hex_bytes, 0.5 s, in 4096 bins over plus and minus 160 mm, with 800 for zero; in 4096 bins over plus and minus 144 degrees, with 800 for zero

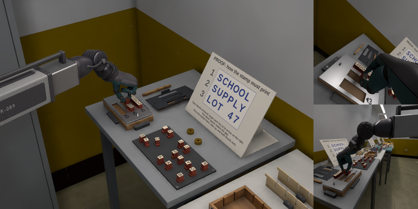R -146 893 1366, 0 100 0, 85 0 53, 0, tips 15 35 122, 16 61 122, 7 32 70, -8 28 64, -17 31 56. Base. Camera 963, -2 56 83, 100 4 0

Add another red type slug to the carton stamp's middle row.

7FF8028157F6800800FFF800800800800800800800800800800800800800800800800800800
